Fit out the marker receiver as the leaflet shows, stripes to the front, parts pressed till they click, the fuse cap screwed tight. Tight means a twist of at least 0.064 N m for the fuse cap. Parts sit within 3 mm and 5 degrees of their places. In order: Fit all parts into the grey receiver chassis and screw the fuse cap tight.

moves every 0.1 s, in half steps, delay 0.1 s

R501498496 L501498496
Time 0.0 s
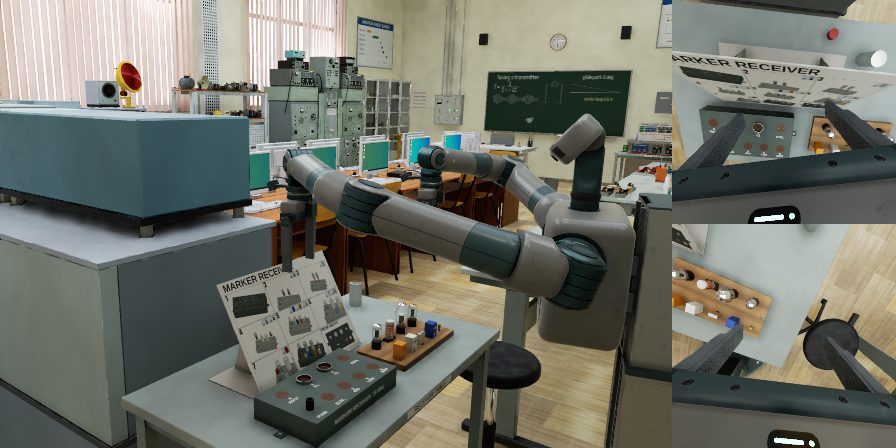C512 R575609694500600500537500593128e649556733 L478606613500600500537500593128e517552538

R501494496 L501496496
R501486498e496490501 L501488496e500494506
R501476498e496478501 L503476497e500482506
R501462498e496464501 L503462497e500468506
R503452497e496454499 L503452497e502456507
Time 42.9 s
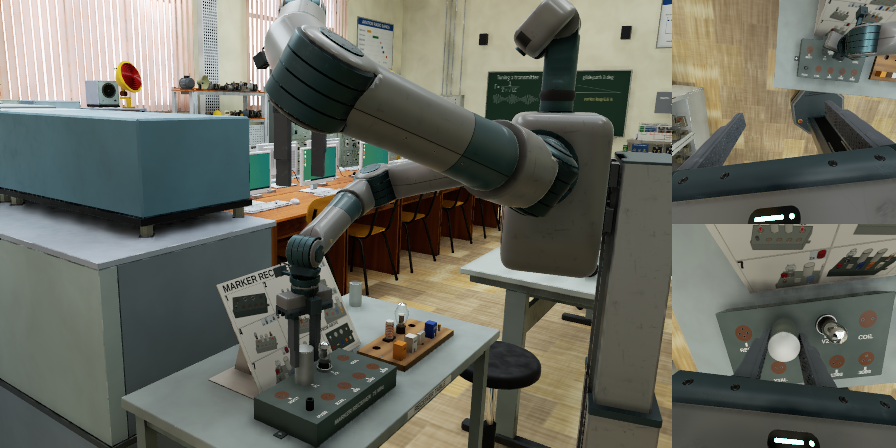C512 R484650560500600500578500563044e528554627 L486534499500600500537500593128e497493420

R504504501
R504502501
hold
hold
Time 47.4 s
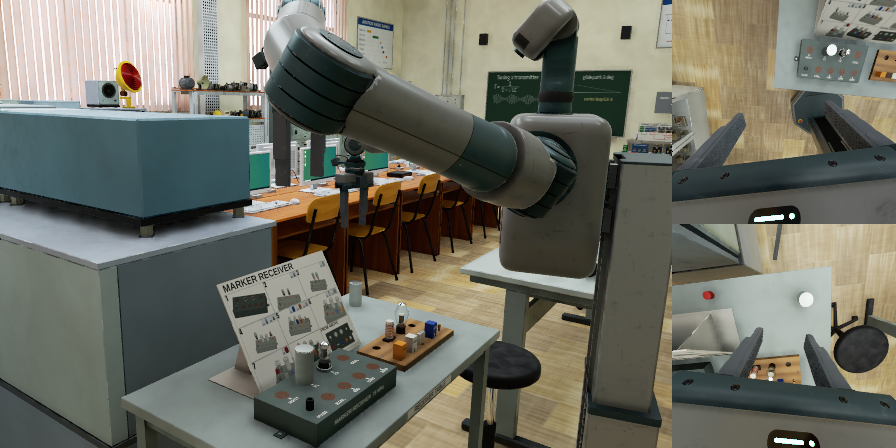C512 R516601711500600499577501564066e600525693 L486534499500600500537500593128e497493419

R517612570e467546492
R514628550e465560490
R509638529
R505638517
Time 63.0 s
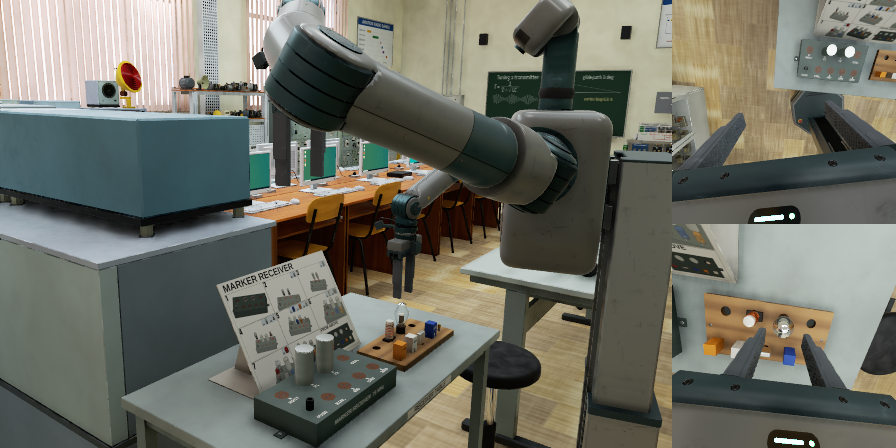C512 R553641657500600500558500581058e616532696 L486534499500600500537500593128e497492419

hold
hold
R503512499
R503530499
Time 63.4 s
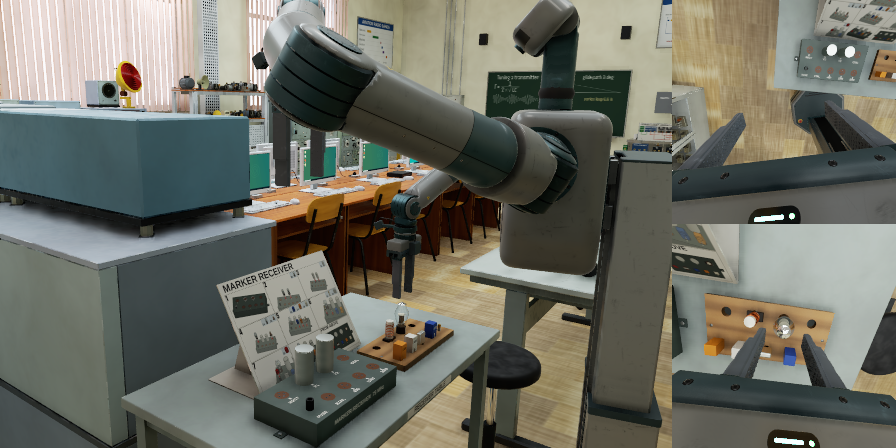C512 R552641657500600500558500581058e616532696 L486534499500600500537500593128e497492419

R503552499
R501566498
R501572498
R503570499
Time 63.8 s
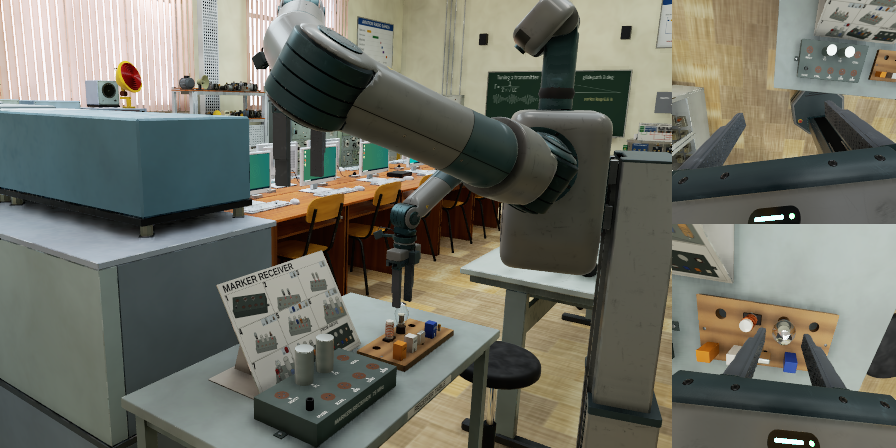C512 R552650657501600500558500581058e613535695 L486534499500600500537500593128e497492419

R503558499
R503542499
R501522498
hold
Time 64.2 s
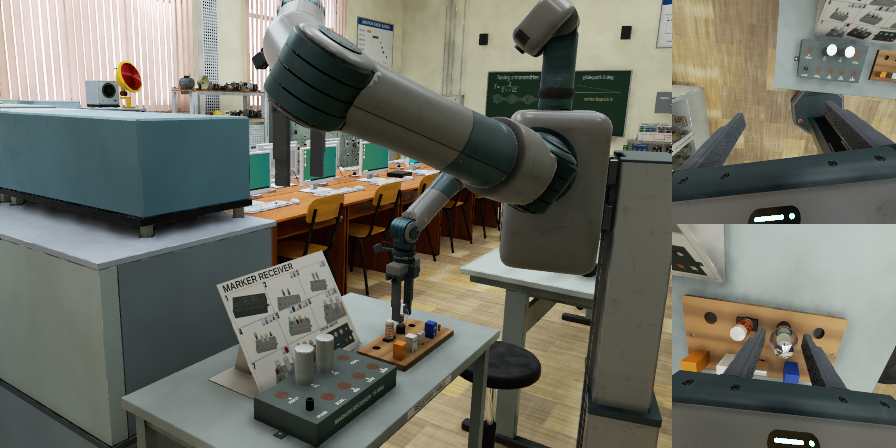C512 R552660657501600500558500581058e610541694 L486534499500600500537500593128e497492419

hold
hold
R503498499500500500473
hold
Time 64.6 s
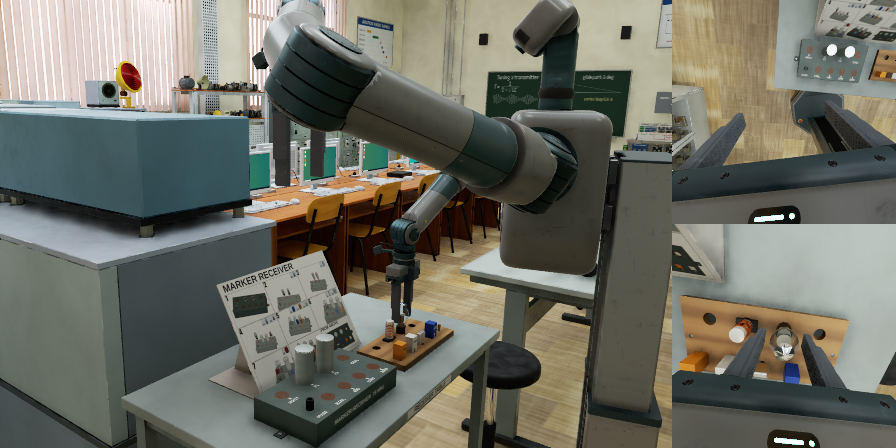C512 R552660657500600500558500581056e609541694 L486534499500600500537500593128e497492419

hold
hold
R501496498
R501478498
R501454498e507474505
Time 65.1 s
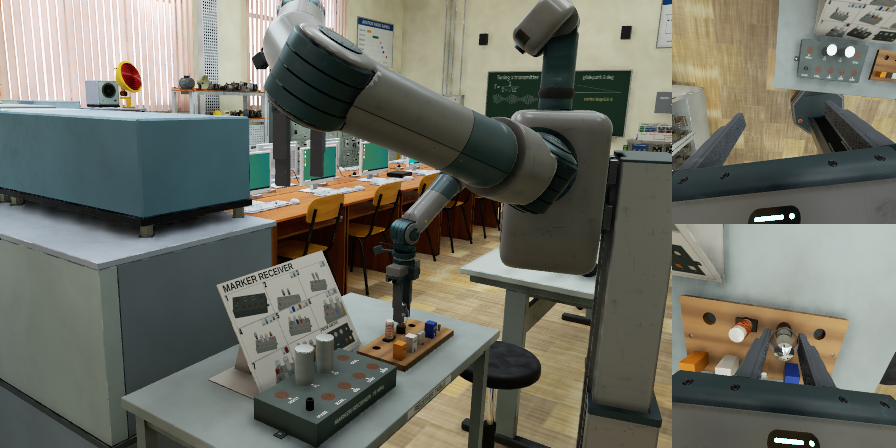C512 R552660657500600500558500581042e609541694 L486534499500600500537500593128e497492419

R496422492e512460507
R489398479e509456505
R471390456e484456503
R454398432
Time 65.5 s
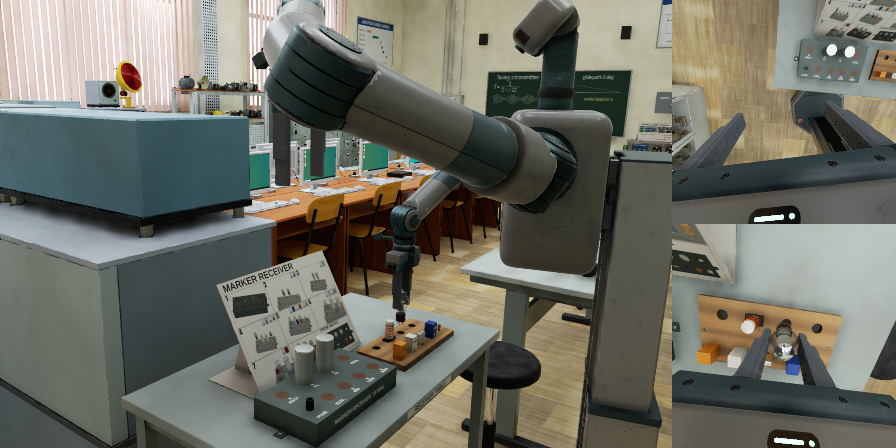C512 R551647656500600500558500581042e612536695 L486534499500600500537500593128e497492419

R439418412
R428436399
R423454389e371488468
R421466384e364492459
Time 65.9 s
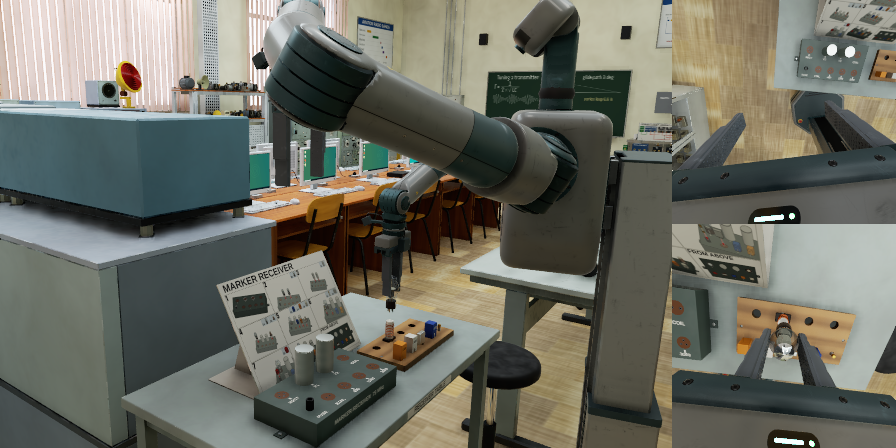C512 R541634641500600500558499581042e601531693 L486534499500600500537500593128e497492419

R422474382e363494450
R420476381
R420476381
R420478381
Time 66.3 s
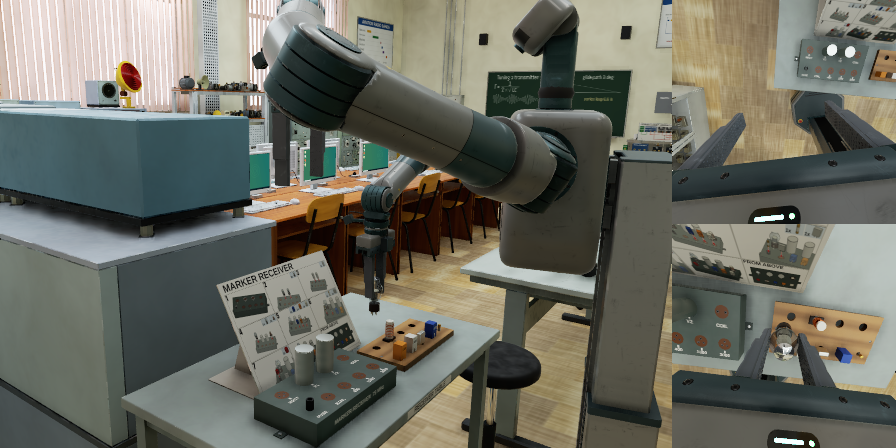C512 R529630624501600500558499581042e578530685 L486534499500600500537500593128e497492419

R419478383
R419478383e385498413
R421478384e392498410
R419476383e397496403
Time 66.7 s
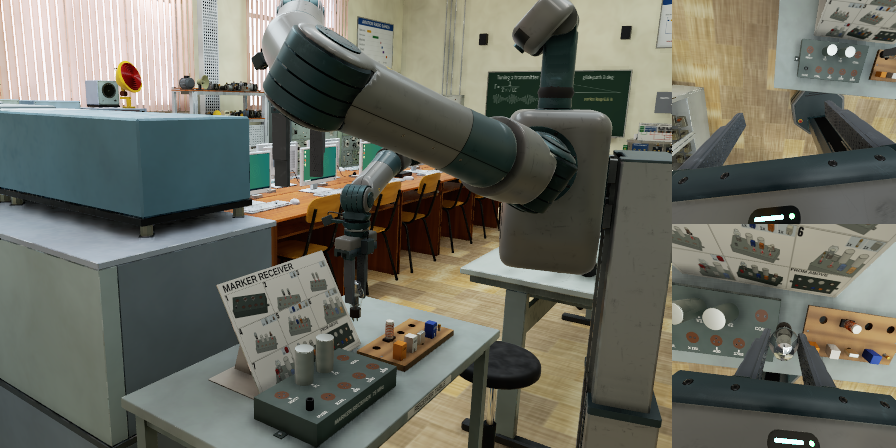C512 R513626602501600501558499581042e557531672 L486534499500600500537500593128e497492419

R421476384e405498399
R419476383e411498395
R421478384e419502394
R421478384e425502390
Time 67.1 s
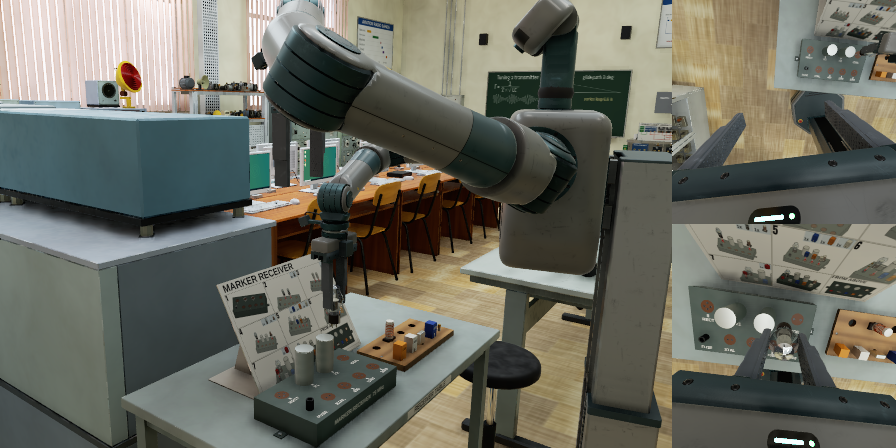C512 R500623582501600500558499581042e541530655 L486534499500600500537500593128e497492419

R421478384e431502385
R421482384e437504381
R419492383
R421512388
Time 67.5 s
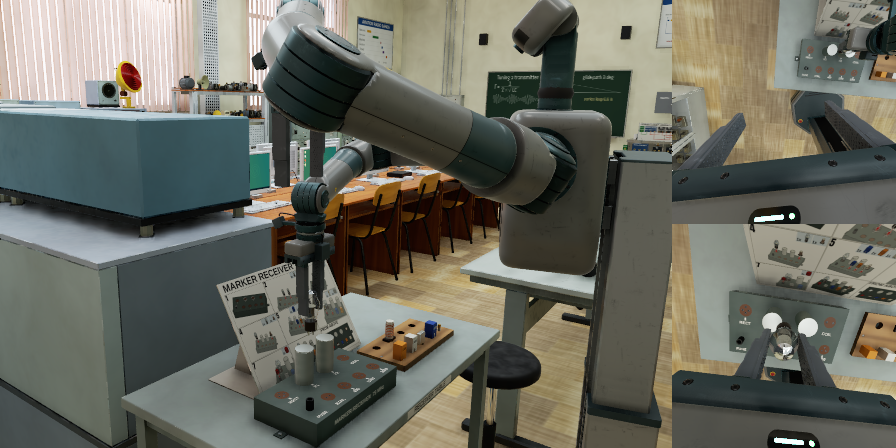C512 R486620563501600500558499581042e529530636 L486534499500600500537500593128e497492419

R431544398
R443574416499500504500
R462596446
R481604472
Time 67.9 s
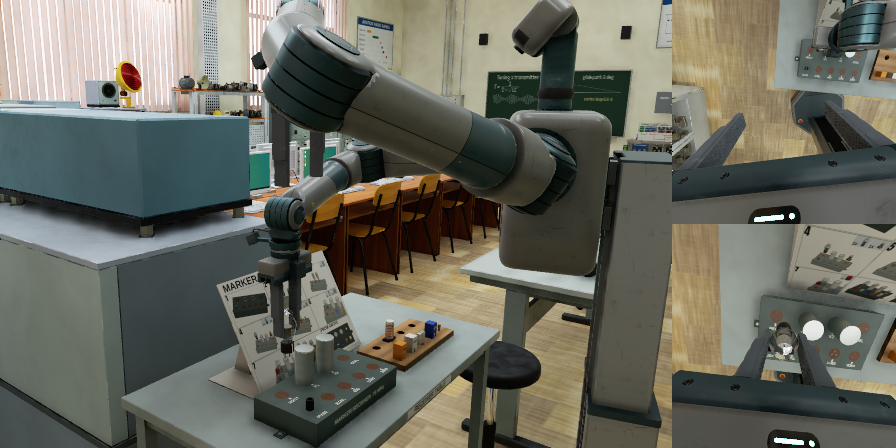C512 R475626547502600500558499581042e521536615 L486534499500600500537500593128e497492419

R493592491
R501568498
R501540503
hold
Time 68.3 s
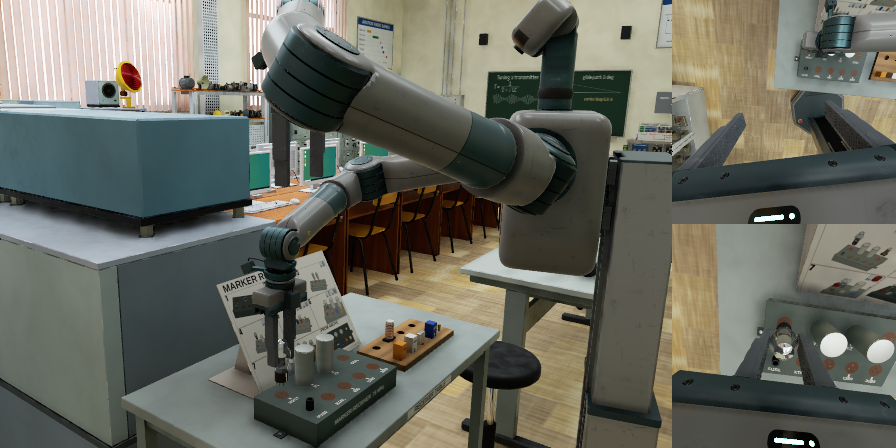C512 R472642543500600500558500581042e521547608 L486534499500600500537500593128e497492419

hold
hold
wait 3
R506496502
R505496504
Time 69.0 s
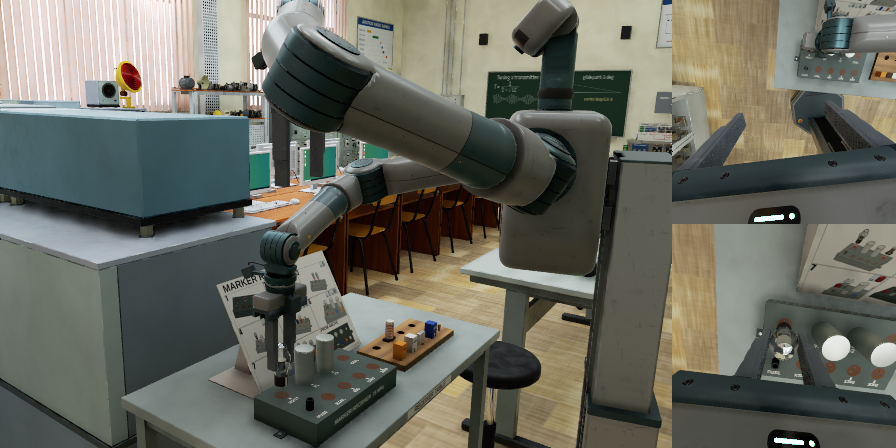C512 R472644543500600500558500581042e522548608 L486534499500600500537500593128e497492419

R505496504
hold
R504498501
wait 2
R504510501
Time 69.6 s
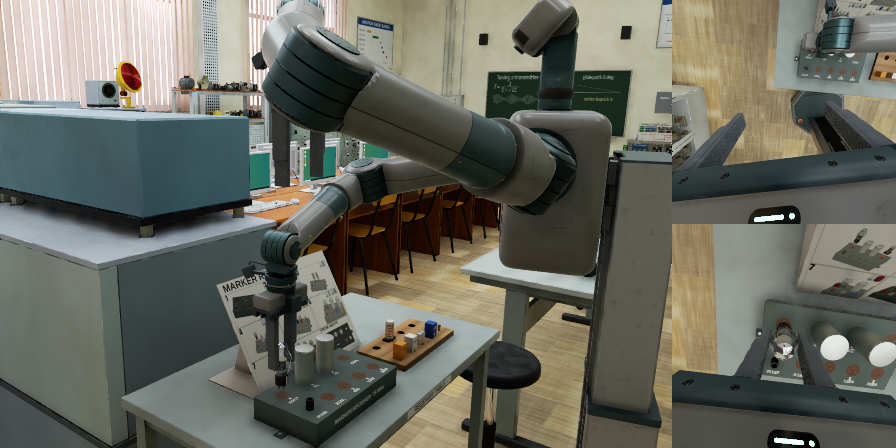C512 R473644544500600500558500581042e522548608 L486534499500600500537500593128e497492419

R504522501500498500500
R504528501
R502528501
R502526501
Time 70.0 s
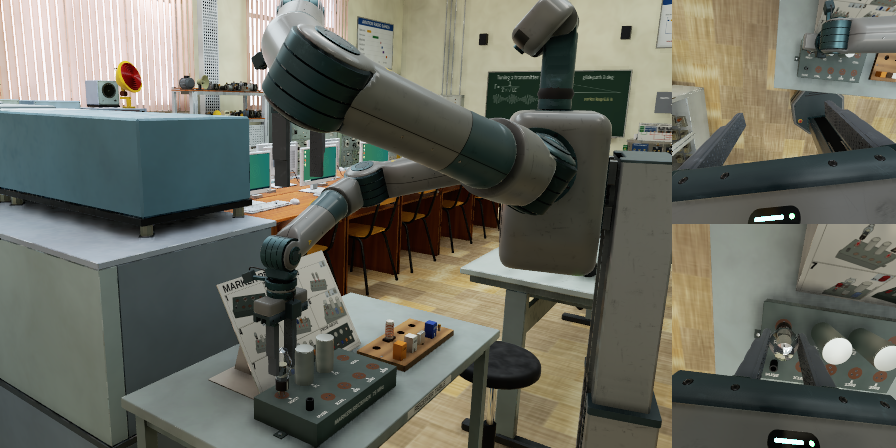C512 R473647544500600500558500582042e522550607 L486534499500600500537500593128e497492419

R504528501
R504530501
R504532501
R504530501
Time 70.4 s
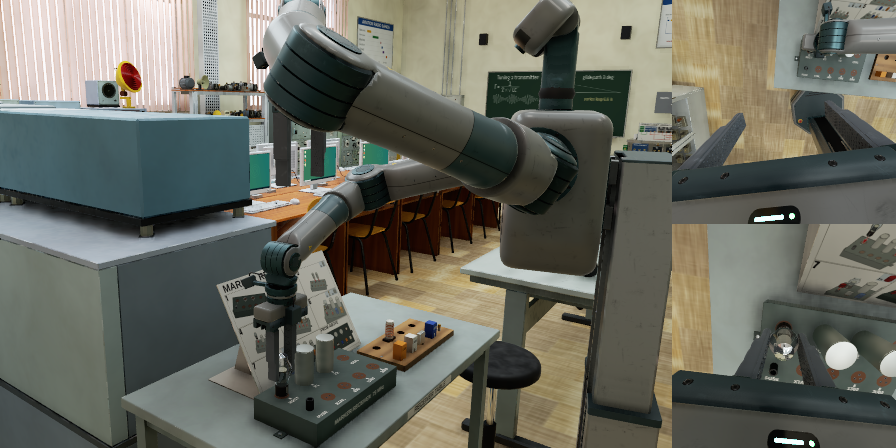C512 R473650544500600500557500582042e522552606 L486534499500600500537500593128e497492419

R504520501
R504508501
R504498501
R504494501
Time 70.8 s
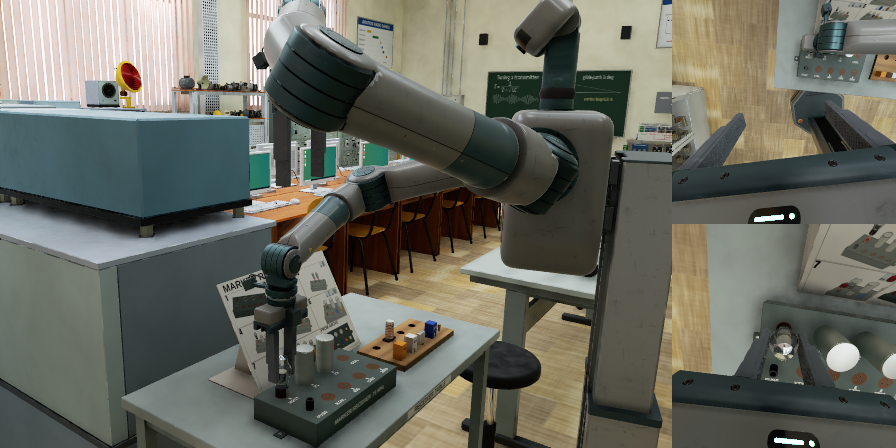C512 R473651544500600500557500582042e522553606 L486534499500600500537500593128e497492419

hold
hold
hold
R504494501
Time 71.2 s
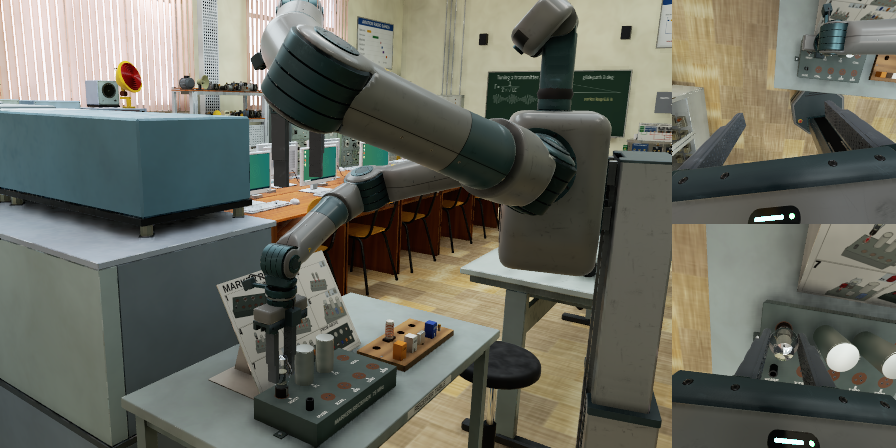C512 R473651544500600500557500582042e522553606 L485534499500600500537500593128e497492419

R504494501500500500514
R504496501
R504498501
hold
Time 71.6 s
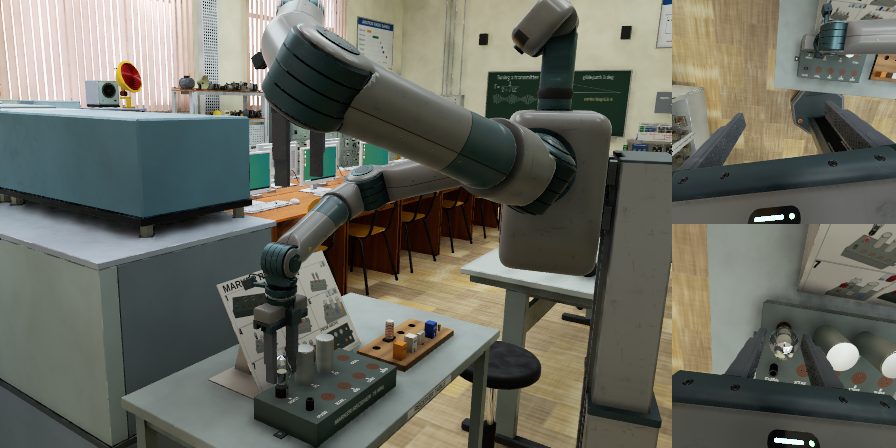C512 R473651544500600500557500582056e522552606 L486534499500600500537500593128e497492419

hold
R502482501
R502458501
R502422501
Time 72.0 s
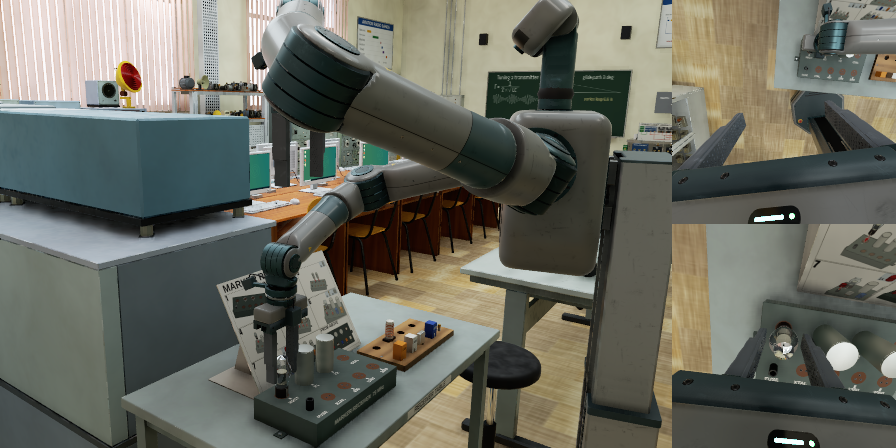C512 R473650544500600500557500582056e522552606 L486534499500600500537500593128e497492419

R506400506
R521394525
R539408550
R557444578
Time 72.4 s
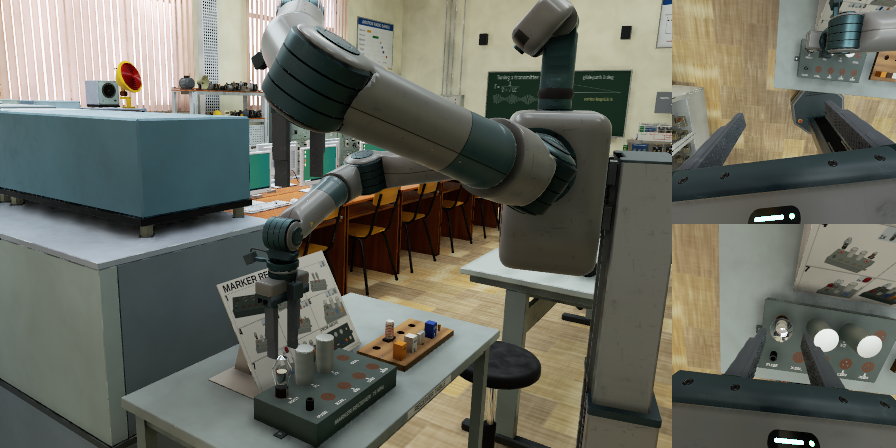C512 R474634546500600500557500582056e521543611 L486534499500600500537500593128e497492419

R571478598
R581504610
R584516614
R586520614e554498609
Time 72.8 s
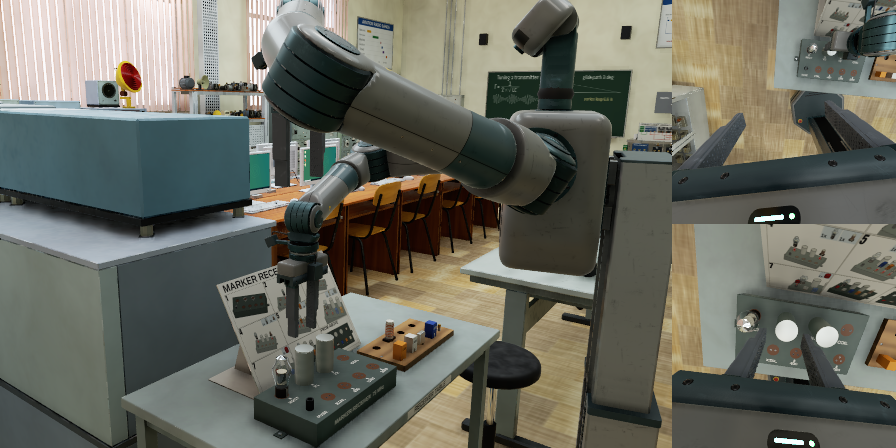C512 R485630562499600500557500582056e526537629 L486534499500600500537500593128e497492419

R584522614e561498607
R584522614e565498602
R584522614
R584522614
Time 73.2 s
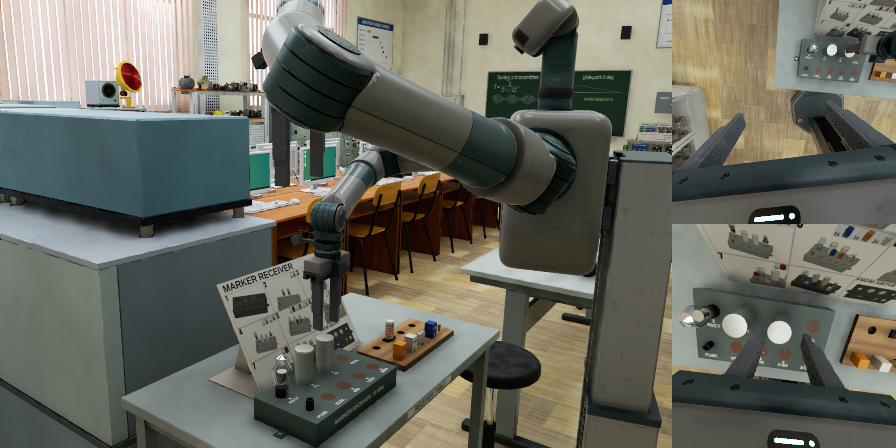C512 R498634580500600500557500582056e536537648 L486534499500600500537500593128e497492419

R584522614
R584522614
R584522614
R585520612500502500500e601500584
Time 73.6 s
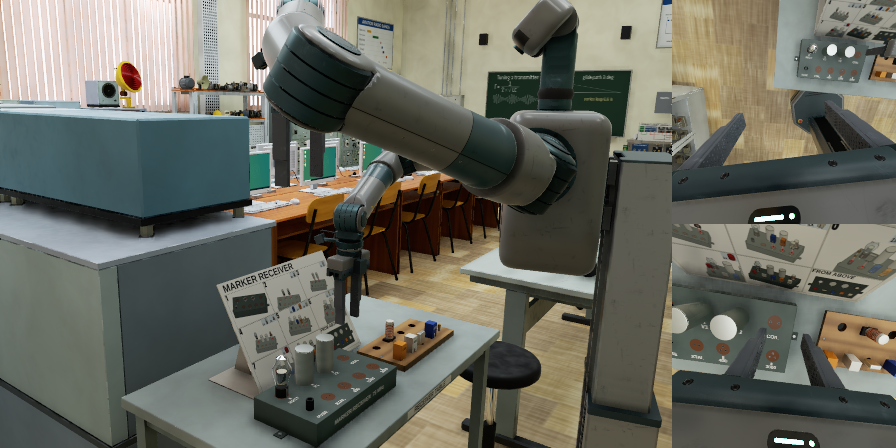C512 R512638600500600500557500582056e550537665 L486534499500600500537500593128e497493419

R584520614e605494579
R585522612
R582522613
R583522611
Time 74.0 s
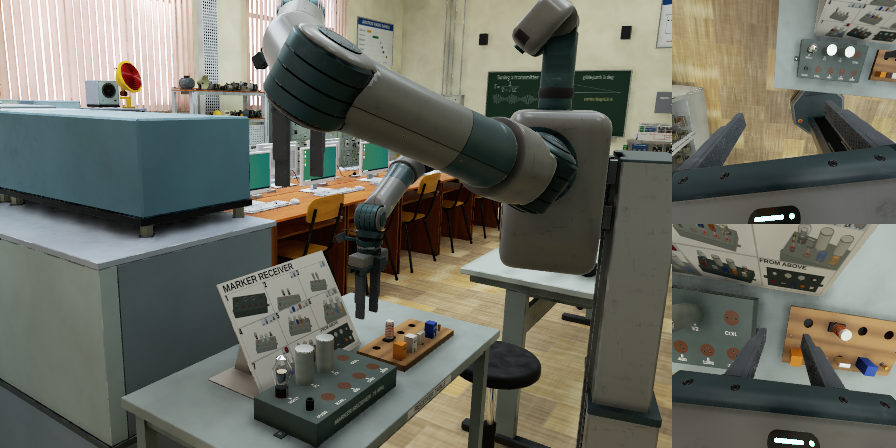C512 R525642619499600500558501582056e568537679 L486534499500600500537500593128e497492419

R581522610
R577520605e608492543
R569522591
R547526564
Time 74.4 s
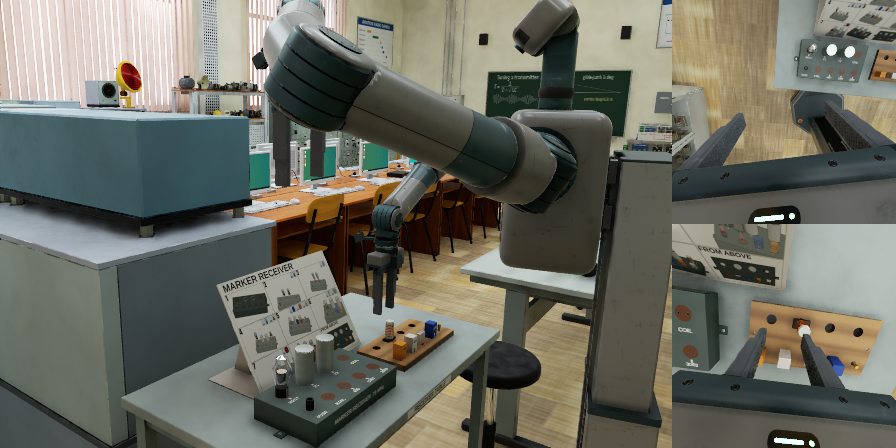C512 R538646637500600499558501581056e588537689 L486534499500600500537500593128e497492419

R527530536
R510524512
hold
hold
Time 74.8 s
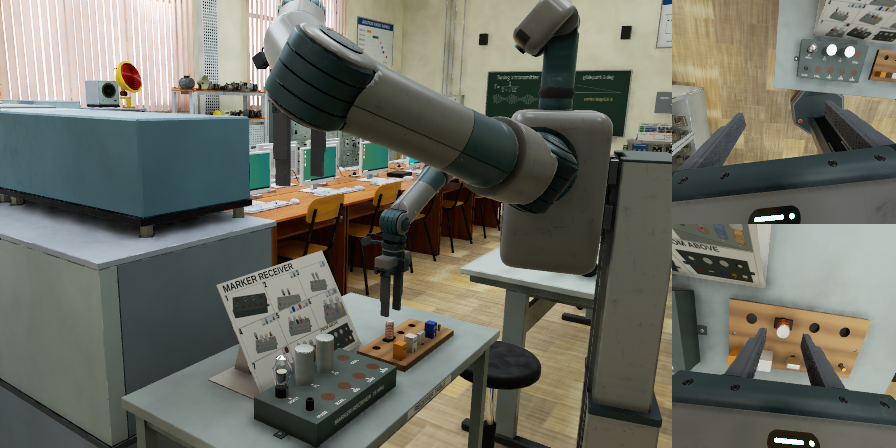C512 R543650643500600500558501581056e596537692 L486534499500600500537500593128e497492419

hold
hold
hold
hold
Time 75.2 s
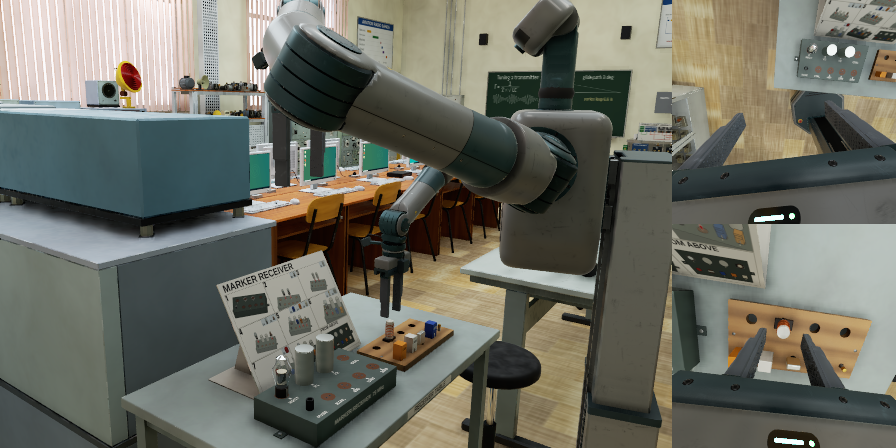C512 R543651643500600500558500581056e596538692 L486534499500600500537500593128e497492419

hold
R499500497
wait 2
R503498499
hold
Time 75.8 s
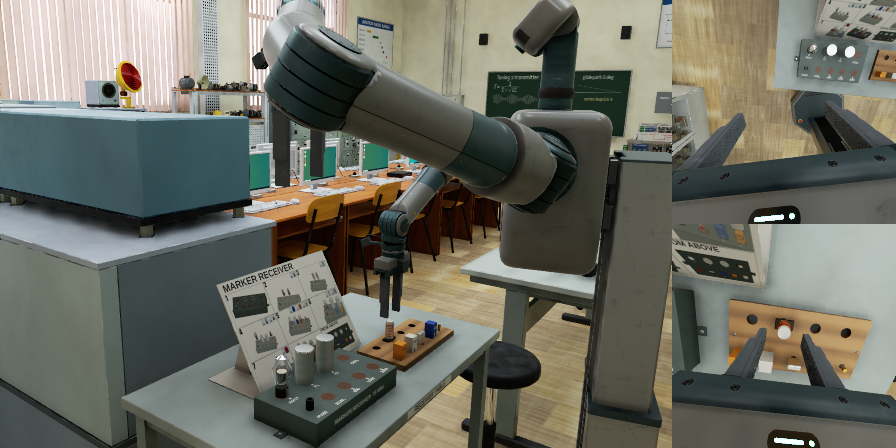C512 R542651643500600500558500581056e596538691 L486534499500600500537500593128e497492419

hold
R503516499500500500486
R501536498
R501560498
R500572500
